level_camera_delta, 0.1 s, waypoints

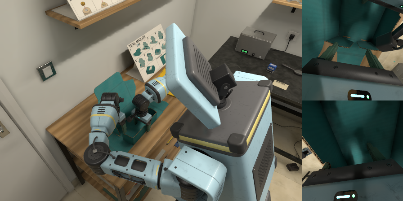R -47 988 748, 1 100 1, -81 0 58, 84. L -175 903 674, 8 100 -5, 81 -9 -58, 85. Base. Camera 1802, 1 72 70, 100 -1 0

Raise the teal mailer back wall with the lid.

R500512500498499496501 L519519486503500503498 B500500500
